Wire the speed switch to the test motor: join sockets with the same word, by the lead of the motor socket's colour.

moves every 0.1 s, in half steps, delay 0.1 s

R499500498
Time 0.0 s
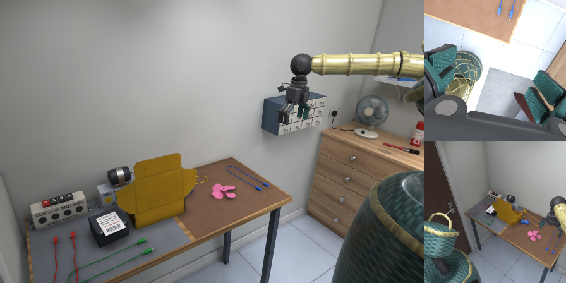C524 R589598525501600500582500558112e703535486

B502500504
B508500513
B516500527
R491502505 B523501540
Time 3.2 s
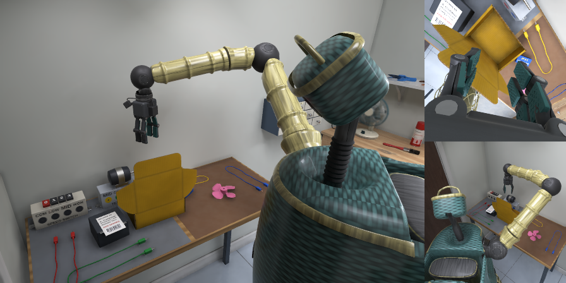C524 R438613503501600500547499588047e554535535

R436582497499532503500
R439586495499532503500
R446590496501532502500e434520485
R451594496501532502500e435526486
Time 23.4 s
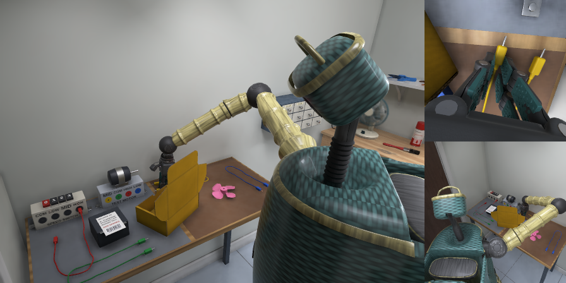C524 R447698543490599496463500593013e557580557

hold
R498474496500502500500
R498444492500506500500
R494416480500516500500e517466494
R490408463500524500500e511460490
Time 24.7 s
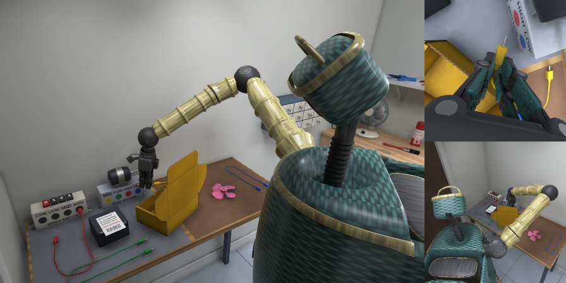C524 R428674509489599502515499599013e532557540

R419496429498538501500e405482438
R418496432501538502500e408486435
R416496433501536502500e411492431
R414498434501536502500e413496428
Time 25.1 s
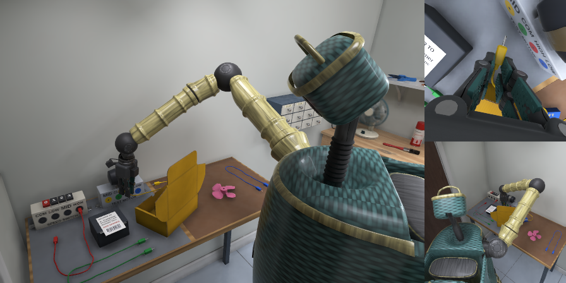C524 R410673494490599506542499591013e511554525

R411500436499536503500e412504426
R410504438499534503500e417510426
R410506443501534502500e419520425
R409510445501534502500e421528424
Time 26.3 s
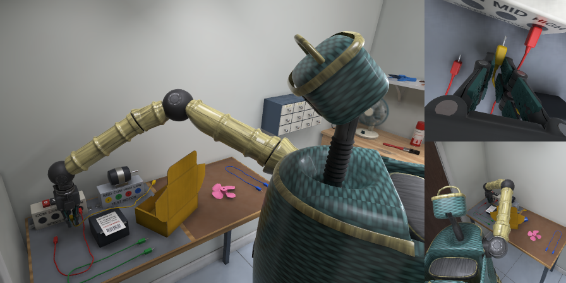C524 R367690469494599511583500555013e472574490

hold
hold
hold
hold
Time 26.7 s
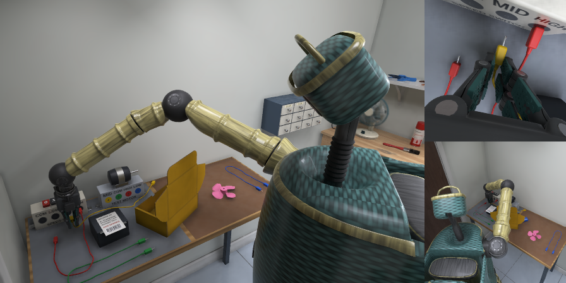C524 R367690469493599511583500555013e472574490

hold
R501500502
hold
hold
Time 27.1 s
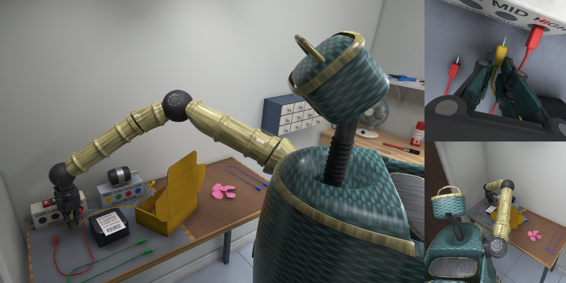C524 R367690470493599511583500555013e472574491

hold
R491498505
R482498509
R481500512e496518500
R486502512e496516502
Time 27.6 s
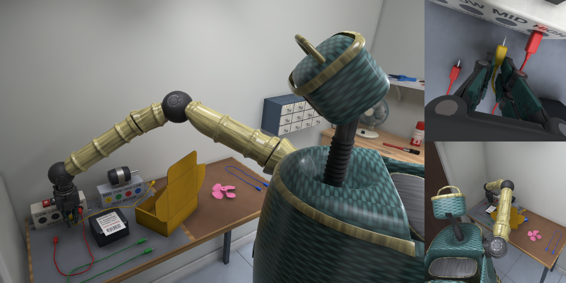C524 R365690471493599511583500555013e471576490

R490500512e499510503
R493496508
R495498507
R495500507
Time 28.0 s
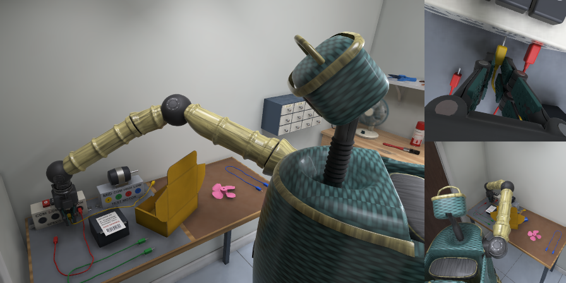C524 R363690473493599511583500555013e471578490

R494500510
R493500513
R491500514
R492500515
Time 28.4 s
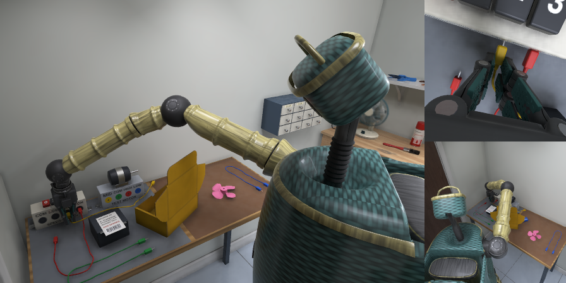C524 R361690475493599510583500555013e471579490

R490500516
R490500516
R493502513
R493502513
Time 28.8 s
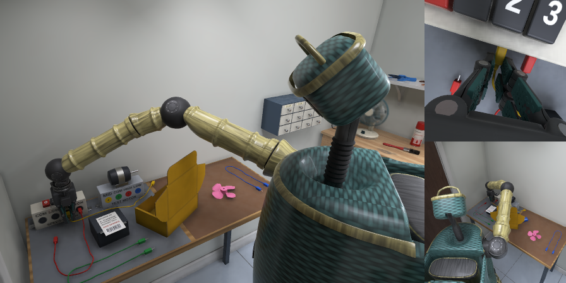C524 R360690476494599510583500555013e470580490

R493502513504500503500
hold
hold
R498502505
R504502498
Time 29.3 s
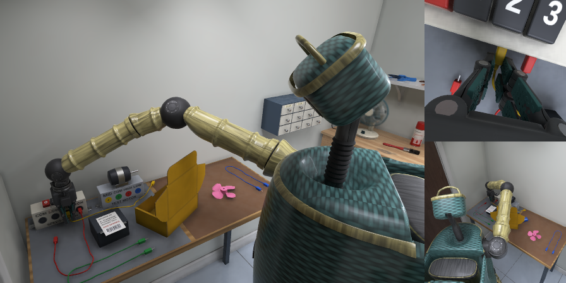C524 R360690476494599510583499555013e470580490

R505500497
hold
hold
R502498499500500500500
hold
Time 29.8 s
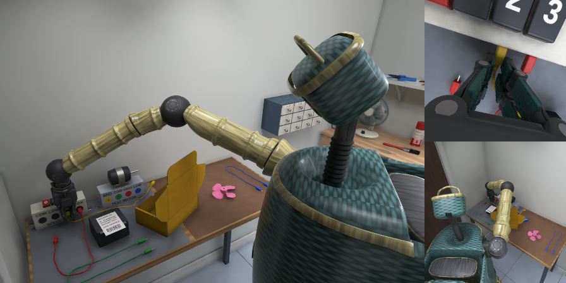C524 R361690476492599511583500556013e471579490

hold
hold
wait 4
R501498497500500500521
hold
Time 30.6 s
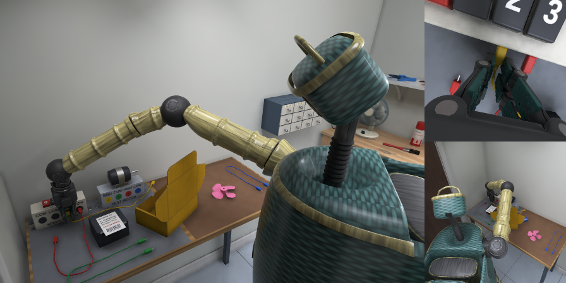C524 R361690476492599511583500556013e471579490

hold
R500500500
R500494500
R504472498500502500500
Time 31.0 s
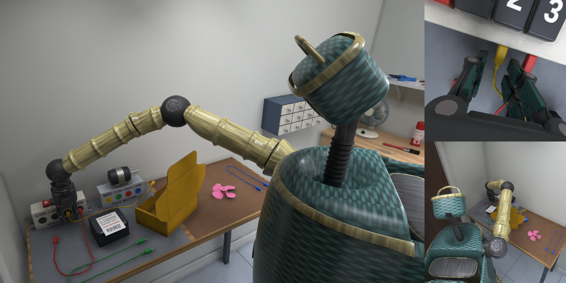C524 R361690475492599511583500556034e471578490

R511444495
R522418500500504500500e524444512
R539416509499506498500e537436524
R562438529499506498500e552434541
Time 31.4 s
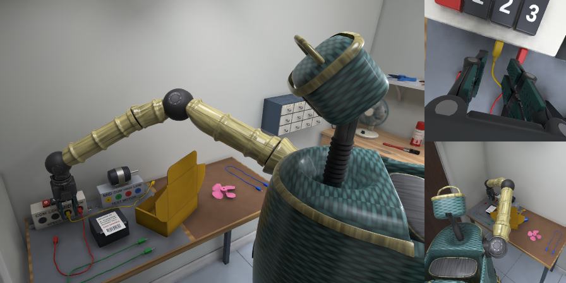C524 R363680475492599511584500554034e474571491

R581468544499506498500e563440553
R592488552499508498500e566450558
R594496553499510498500e568456557
R595500554499510498500e567462556
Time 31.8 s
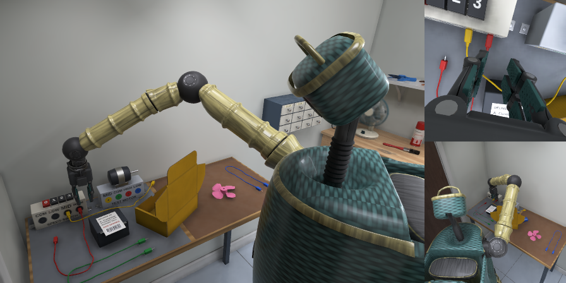C524 R381671485493599511587500549034e490555505

R595500554499508498500e570464554
R594500553499508498500e570468549
R595500554501510497500e571470547
R595500554499510498500e573474546
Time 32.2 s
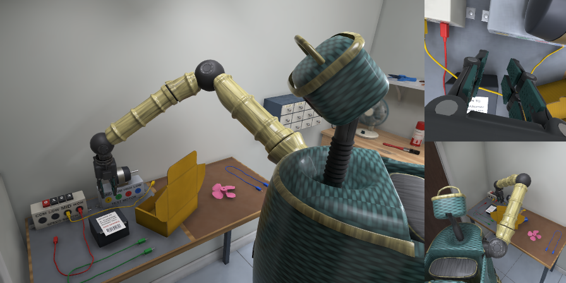C524 R399671495494599511590500544034e502549513

R595500554499510498500e575476545
R595500554499510498500e576480542
R594500555501510497500e577482541
R592500556501510497500e579486540
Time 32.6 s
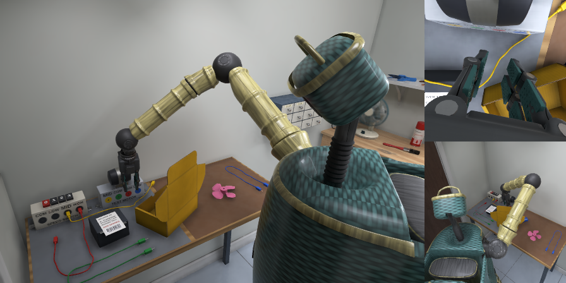C524 R420671507495599511593501537034e519543523

R582500564499508498500e576492539
R557500581499508498500e562506538
R527502596501508497500e542520534
R493512600501508497500e512532528
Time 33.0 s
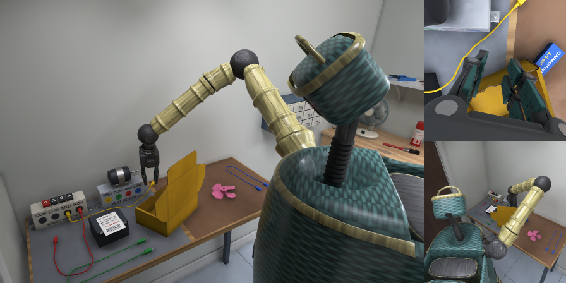C524 R437670522496599511595500531034e535542533

R474524594500508500500e489540522
R471536575500506500500e479542515
R479544556502506499500e474540511
R485540537
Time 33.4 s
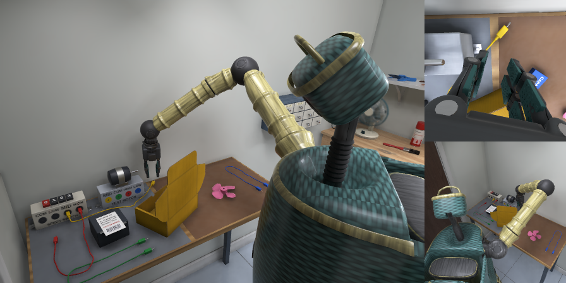C524 R433677543498599510597499525034e534553538

R491530522
R496514509501500502500
hold
hold
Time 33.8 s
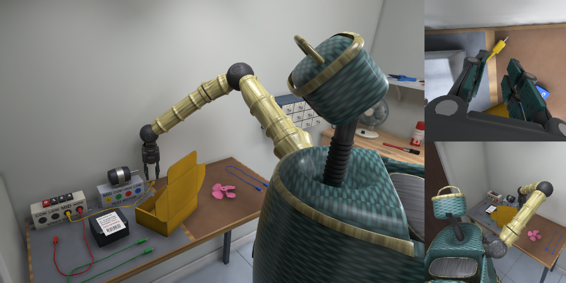C524 R432682548498599511597499524034e532556539

hold
hold
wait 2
R498498496
hold
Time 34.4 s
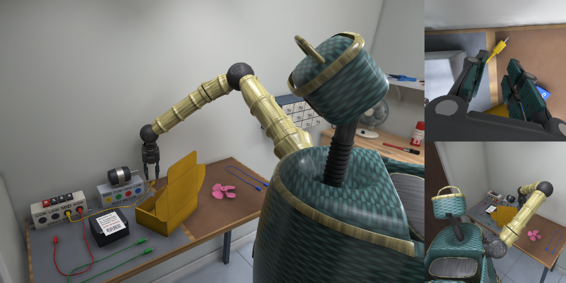C524 R432682548498599511597500524034e532555539

hold
hold
R502514504499508503495
R502530508498514505500
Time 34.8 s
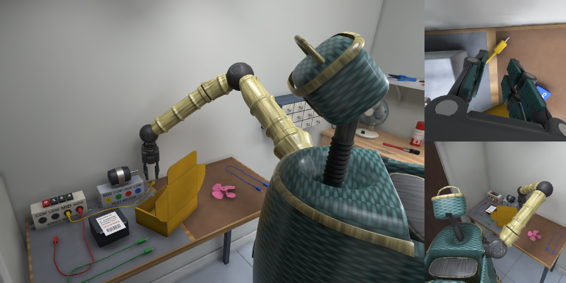C524 R432683548497599511598500522031e531556539

R500540509499518507500
R498542505500518509500e491518505
R498544501499512507500
R498542501499506503500
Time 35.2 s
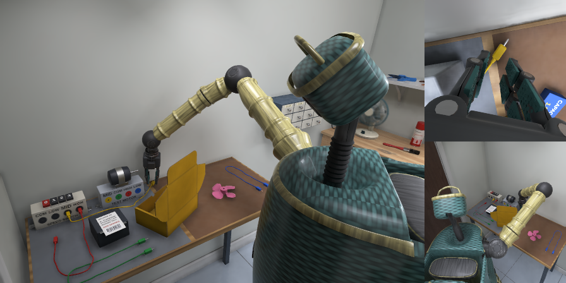C524 R431693549493599510599506510029e529560540

R498532501
R499522498
R498508496
hold
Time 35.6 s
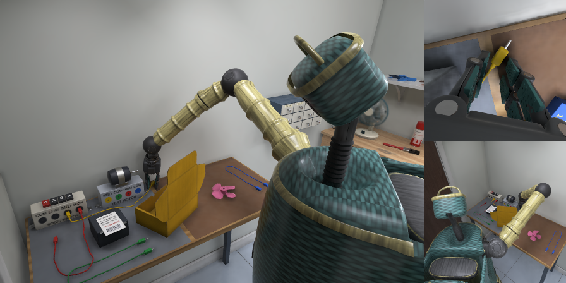C524 R431698549493599510599506509029e526562540

hold
R502500499500500500471
hold
hold
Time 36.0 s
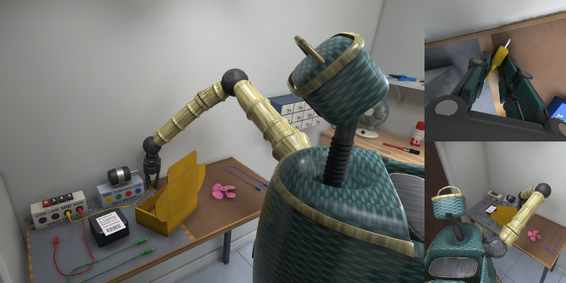C524 R431698549493599510599506509013e527562540

R499500498
hold
hold
R504474494e515488503
R507446487500496500500e528472502
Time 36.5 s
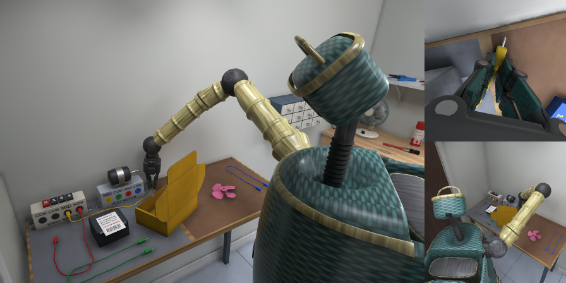C524 R431697549494599511599506509013e528561540

R511418478500492500500e539456498
R518408469502488499500e546450494
R526410455501486497500e549446491
R533422442501484497500e546450490
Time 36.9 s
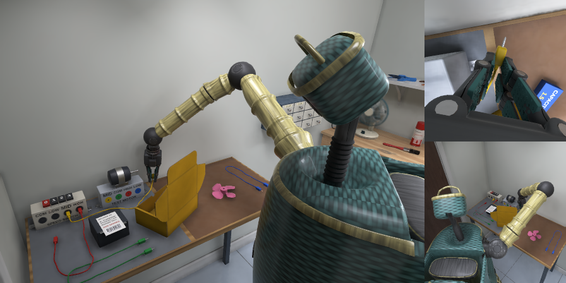C524 R433683545492599511599506515013e535553539

R537448423501482497500e533454485
R531474408500482496500e512462480
R500490403502482495500e477474473
R463496406503480496500e445488467
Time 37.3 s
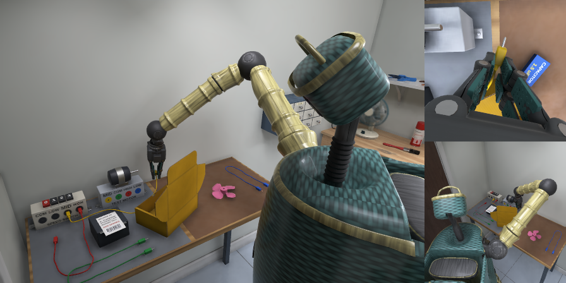C524 R441670527493599511596504529013e540542534

R436502414501480497500e425498464
R423504425499482498500e421508464
R418502432500482500500e420514462
R415502436500482500500e422518461
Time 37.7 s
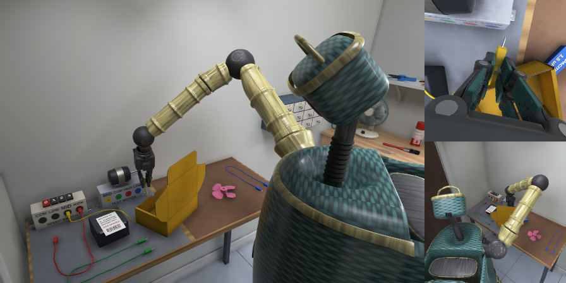C524 R429671511494599511591501541013e527542528

R413504436502484499500e423520459
R414510438503486501500e423526459
R421530451501488502500e425534464
R433548467501492502500e433542469
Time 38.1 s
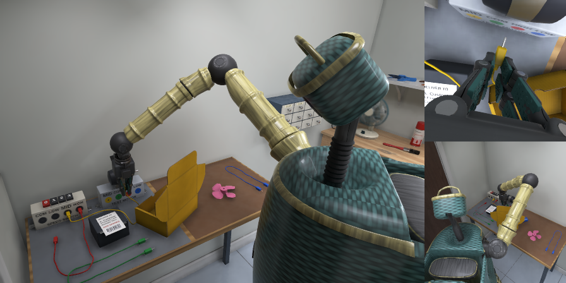C524 R409673496493599511585500553013e506548517

R460564487
R483570502498498501500
R496558506
R502540504501500502500
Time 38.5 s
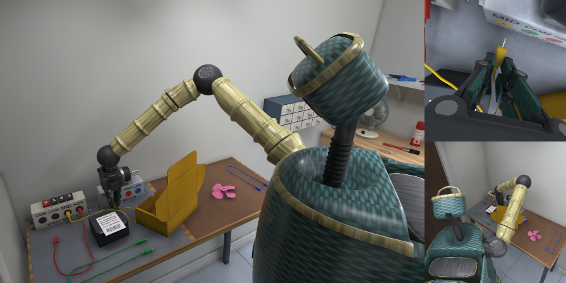C524 R401685493493599511583500555013e498555514

R502520499
hold
hold
hold
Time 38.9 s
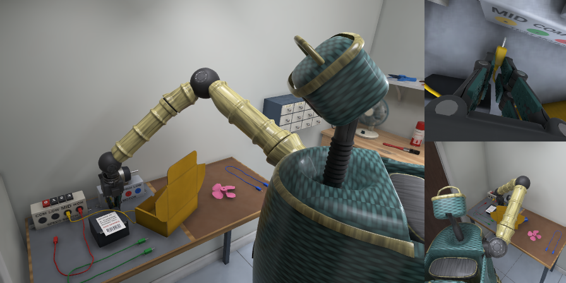C524 R401690493492599511583500555013e496558513

hold
R500500500
R500500500
R501500502e502506508
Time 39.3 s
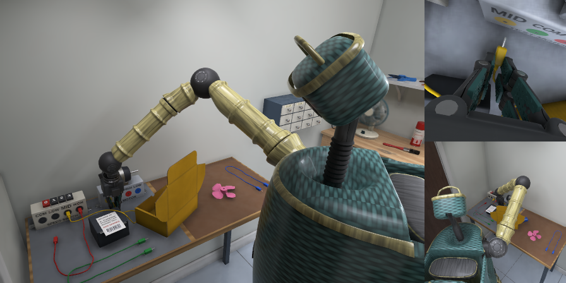C524 R401690494492599511583500555013e496558513

hold
hold
hold
hold
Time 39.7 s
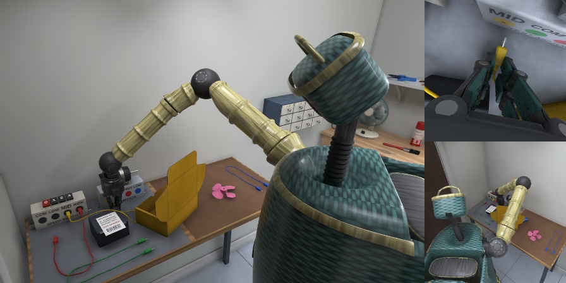C524 R401691494492599511583500555013e496558514

R492498502
R485498506499500498500
R485498506
R488498504
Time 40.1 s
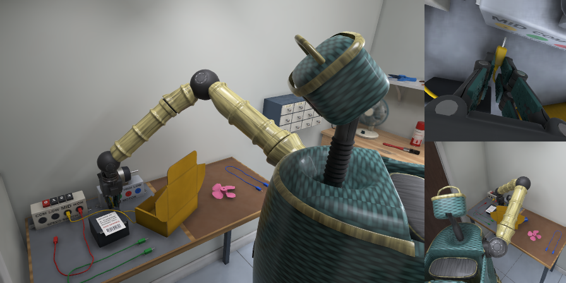C524 R399690495493599511583500555013e495560514

R494498505
R495498507
R495500507
R496500506
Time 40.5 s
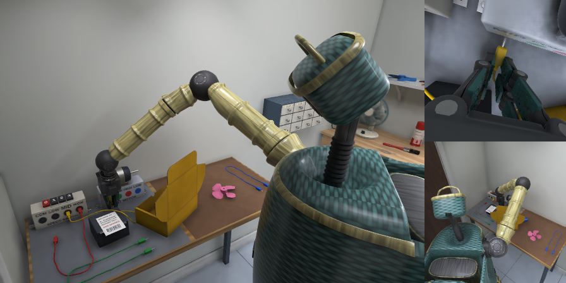C524 R397690496493599511583500555013e495560514

R498500505
R496498506
hold
hold
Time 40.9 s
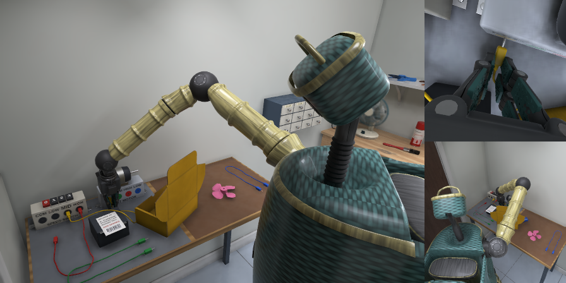C524 R397690497494599510583500555013e495561515

hold
hold
R497496504
R495496507
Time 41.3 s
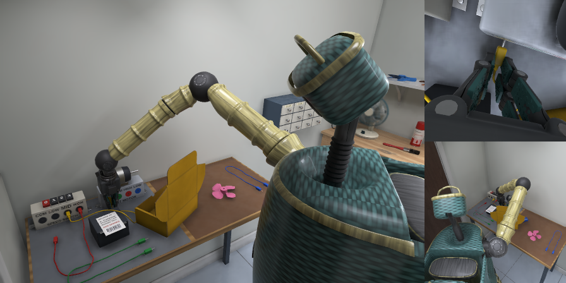C524 R397691497494599510583500555013e495562515

R493496513
R490496516
R490496516
R489498517
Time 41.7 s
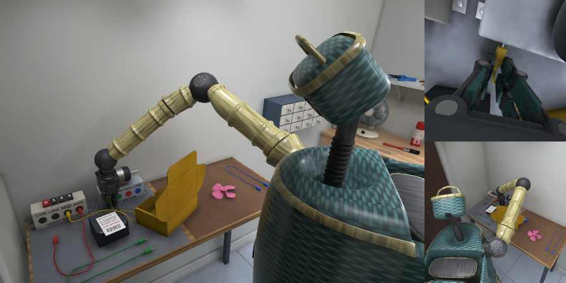C524 R396690498494599509583500555013e495562515

R490500516
hold
hold
R499500503
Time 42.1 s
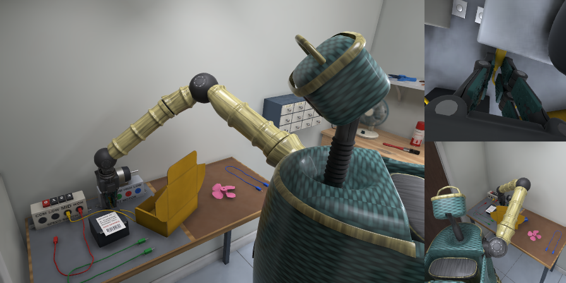C524 R395690499494599509583500555013e495563515

R503500496
Re502496499
hold
hold
